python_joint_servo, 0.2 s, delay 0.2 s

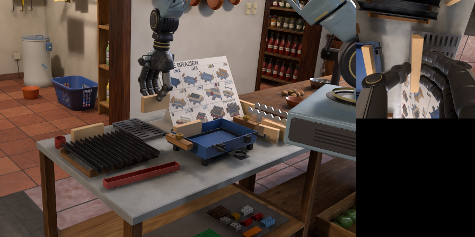R joints -13 44 -28 100 31 38 -18, 767 -87 179, 9 -1 -100, 97 -23 9, 14, tips 0 -19 175, 30 19 178, 0 18 178, -30 18 178. Torso joints 630. Base. Camera -73 1109 599, 49 -80 -33, -84 -54 5
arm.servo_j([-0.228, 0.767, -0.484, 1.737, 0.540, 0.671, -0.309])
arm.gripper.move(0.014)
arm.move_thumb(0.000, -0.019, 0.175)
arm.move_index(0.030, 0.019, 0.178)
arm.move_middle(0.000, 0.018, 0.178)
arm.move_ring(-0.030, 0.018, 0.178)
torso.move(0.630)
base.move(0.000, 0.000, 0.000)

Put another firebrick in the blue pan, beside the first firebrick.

arm.servo_j([-0.148, 0.662, -0.488, 1.945, 0.577, 0.568, -0.463])
arm.gripper.move(0.000)
arm.move_thumb(0.000, -0.002, 0.167)
arm.move_index(0.030, 0.009, 0.175)
arm.move_middle(0.000, 0.009, 0.175)
arm.move_ring(-0.030, 0.008, 0.174)
torso.move(0.629)
